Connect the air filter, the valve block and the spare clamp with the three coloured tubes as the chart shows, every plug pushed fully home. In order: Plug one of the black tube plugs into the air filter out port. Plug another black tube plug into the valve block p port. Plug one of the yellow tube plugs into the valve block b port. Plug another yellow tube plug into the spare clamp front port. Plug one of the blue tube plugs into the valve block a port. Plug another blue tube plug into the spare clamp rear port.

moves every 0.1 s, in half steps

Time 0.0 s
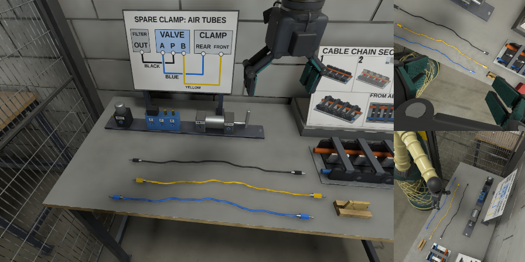C545 R545568344499600500600501504112e469484254

R500500500500500500460
R480512505500494500460
R450530512501484499460e472504503
R421546519501472499460e458506502
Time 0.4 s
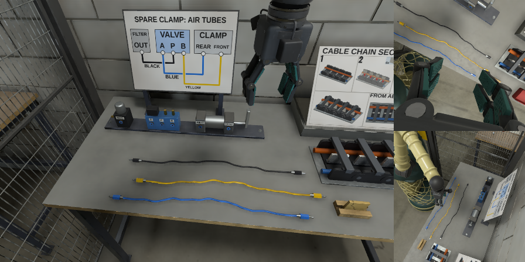C545 R538572346500600500599500513065e467485255

R401558524500466500460e458506502
R395566527500464500500e465506501
R395568527500462500500e473504501
R392566527500462500500e477504503
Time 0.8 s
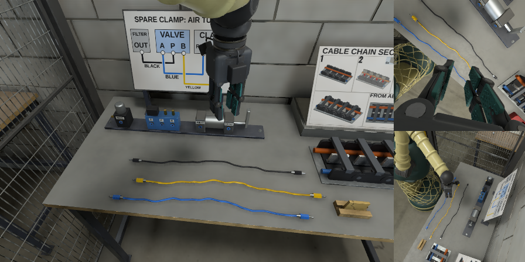C545 R515587352501600499592500539033e459486255

R391566528501462501500e482504507
R391568528501462501500e486506511
R392566527501462501500e487508515
R394566526501462501500e488508520
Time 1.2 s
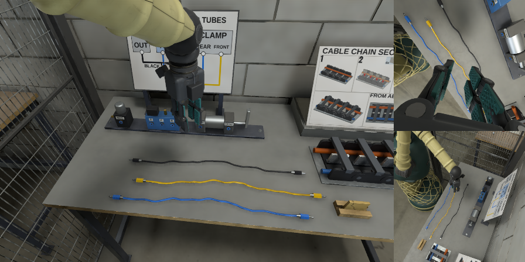C545 R492602358501600500577500564033e454488258

R392566527501462501500e490510527
R391568528500462503500e490512532
R392568527500462503500e511510537
R392566527501462501500e525508543
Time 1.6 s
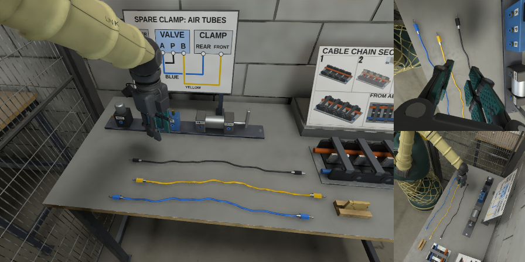C545 R469616364501600499556500583033e452490266

R394566529501462501500e511514548
R394570529501462501500e492524555
R394574529501462501500e504526564
R404574524501466501500e515528567
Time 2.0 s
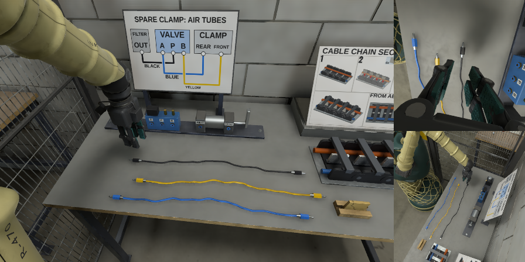C545 R446632370501600499530500595033e452495278

R421572522500470503500e504532564
R439560518501480504500
R456544512
R476524507
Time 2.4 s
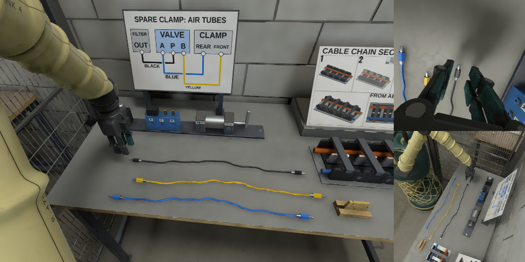C545 R434644373500600500519500598033e450501289

R491510503
R499502501500500500500
hold
hold
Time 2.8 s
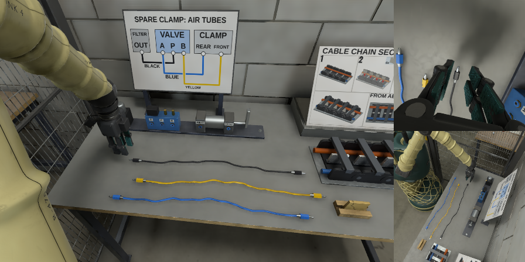C545 R434645373500600500519500598033e449502290

R516514496500498500500
R541534493500494500500
R554550495501492501500
R554556495503492500500
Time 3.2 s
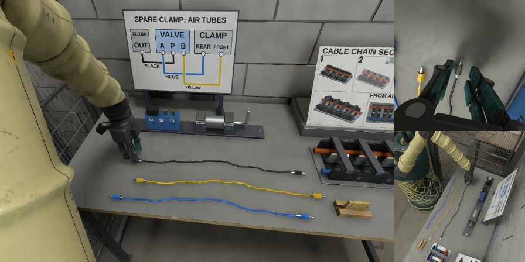C545 R443653372499600500515500599033e455503294

R537552495501494499500
R513538496
R501526499
R500516500
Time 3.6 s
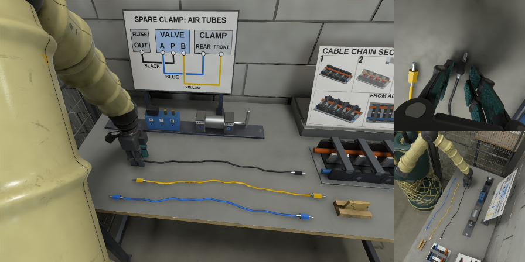C545 R446661372500600500512500599033e457507300

R500512500
R499508499
hold
hold
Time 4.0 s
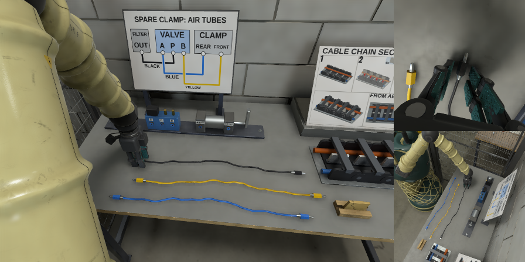C545 R446662372500600501513499599032e457508301

R500502500500500500468
hold
hold
hold
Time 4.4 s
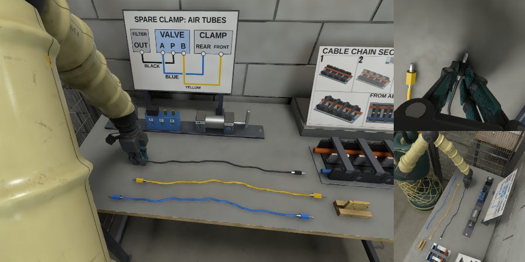C545 R446662372500600500512500599014e457508301

hold
hold
R496474504500510500500e486490483
R491450508499524501500e475482466
R483438511499542501500e458484460
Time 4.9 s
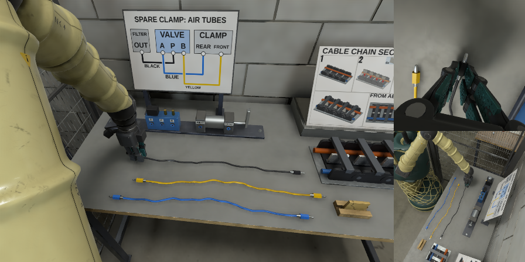C545 R444655373500600500525500597014e454506297

R476442515500560500500e458488466
R464454524499566499500e475494480
R457464528499568501500e490500496
R452476531499568501500e493506507
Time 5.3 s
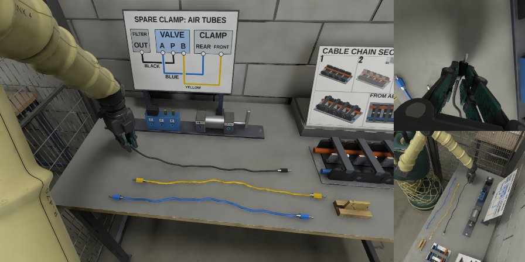C545 R437645378500600500569500573014e448504292

R449484533500568500500e494510514
R447492535500568500500e494516520
R446496536501568501500e494518523
R451504539501568501500e497522531
